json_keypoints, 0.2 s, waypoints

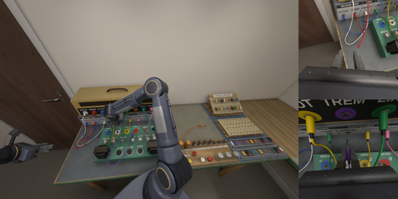R 551 -175 118, 30 -20 -93, -54 -84 0, 12. L 588 220 204, 36 -49 -80, -81 -59 0, 28. Base. Head -40 41. Camera 39 -53 760, 58 -49 -66, -64 -77 0
{"right": {"points": [514.6, -151.2, 229.6, 559.5, -161.3, 117.6, 542.0, -188.4, 117.7]}, "left": {"points": [545.6, 278.8, 299.9, 569.0, 206.1, 204.3, 607.5, 234.4, 204.2]}, "base": [0.0, 0.0, 0.000], "head": [-0.698, 0.715]}

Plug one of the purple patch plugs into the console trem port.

{"right": {"points": [524.9, -158.1, 206.0, 565.3, -173.3, 93.6, 553.9, -189.8, 93.5]}, "left": {"points": [545.5, 278.9, 300.0, 568.8, 206.2, 204.3, 607.3, 234.5, 204.2]}}
